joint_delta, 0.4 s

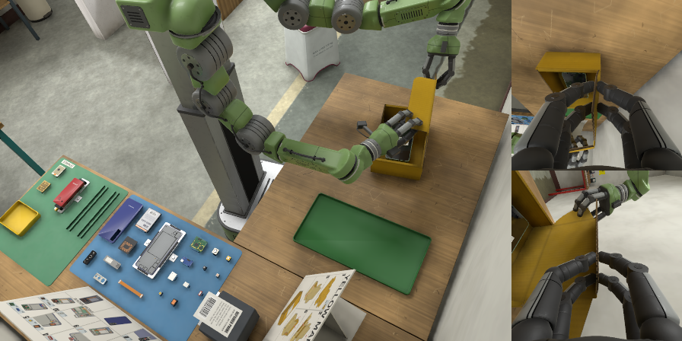R joints 13 -8 43 68 106 -84 -46, 619 -76 227, 55 84 -6, 11 0 99, 0, tips 19 -6 145, 18 8 146, -18 6 145, -18 -7 146. L joints 8 36 36 35 82 -135 -126, 656 152 168, 3 -50 -87, 100 4 1, 0, tips 19 5 147, 18 -8 146, -18 -7 147, -18 6 146. Torso joints 758. Base. Camera 636 -896 1128, -35 48 -80, 91 37 -17

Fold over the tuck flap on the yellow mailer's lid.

R497595344425713486092501t500512494i500475486m500479489r500525486 L500502499498501500501500t500484492i501524486m500523488r500480489 B500500500
